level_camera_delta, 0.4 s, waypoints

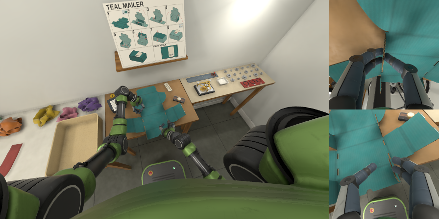R 17 769 330, -6 65 76, 100 0 8, 34, tips 0 -26 145, 12 25 146, -12 25 147. L -206 789 460, 5 99 -16, 95 0 32, 0, tips 0 5 145, 12 -8 146, -12 -8 146. Base. Camera 851, 0 86 52, 100 0 0

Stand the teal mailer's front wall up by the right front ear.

R500500500500499500501t500500500i500499500m500500500 L502490489544505514500t500472483i500521489m500524488 B500500500
